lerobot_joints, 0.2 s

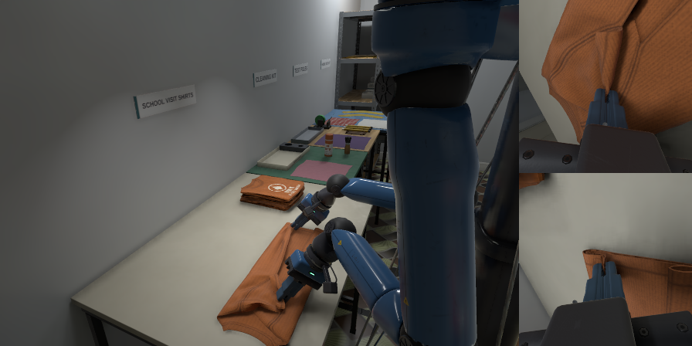R joints -1 -26 120 -1 -55 91, 409 -211 25, 62 0 -79, -79 0 -62, 3. L joints -52 -25 119 -37 -88 -7, 322 124 26, 53 30 -79, -67 -42 -61, 3. Torso joints 717. Base. Camera 79 704 619, 42 -83 -37, -90 -44 -3
{"right_j1.pos": -1.2, "right_j2.pos": -26.5, "right_j3.pos": 119.6, "right_j4.pos": -0.7, "right_j5.pos": -54.9, "right_j6.pos": 91.1, "right_grip.pos": 3, "left_j1.pos": -52.3, "left_j2.pos": -24.8, "left_j3.pos": 118.9, "left_j4.pos": -37.4, "left_j5.pos": -88.2, "left_j6.pos": -6.9, "left_grip.pos": 4, "t1.pos": 717.4, "forward.pos": 0.0, "left.pos": 0.0, "turn_left.pos": 0.0}

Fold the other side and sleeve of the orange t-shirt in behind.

{"right_j1.pos": -1.2, "right_j2.pos": -26.5, "right_j3.pos": 119.6, "right_j4.pos": -0.7, "right_j5.pos": -54.9, "right_j6.pos": 91.1, "right_grip.pos": 5, "left_j1.pos": -51.8, "left_j2.pos": -24.5, "left_j3.pos": 118.9, "left_j4.pos": -37.4, "left_j5.pos": -88.2, "left_j6.pos": -7.5, "left_grip.pos": 0, "t1.pos": 717.4, "forward.pos": 0.1, "left.pos": 0.0, "turn_left.pos": 0.0}
